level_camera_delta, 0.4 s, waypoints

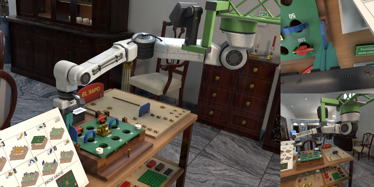R -244 561 1085, 0 100 0, -54 0 -84, 5. Base. Camera 720, 3 35 94, 100 -8 0

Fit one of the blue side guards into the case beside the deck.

R500510500500500500496 B500500500
